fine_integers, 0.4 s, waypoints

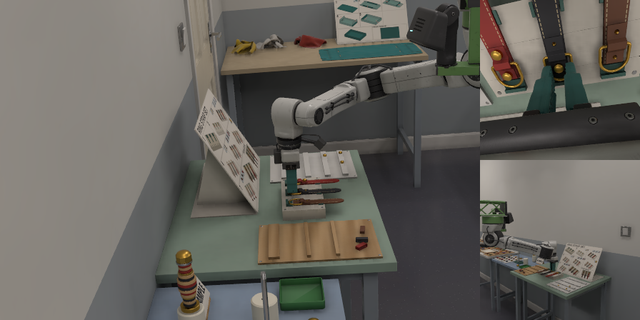R 852 90 46, 0 0 -100, -22 98 0, 17. Base. Camera 489 1775 805, 27 -89 -36, -96 -26 -9
85188,8986,4605,-3443,31207,29,1737,0,0,0

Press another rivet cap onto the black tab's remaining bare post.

85170,8900,5256,-3446,31208,22,2539,-1,4,0
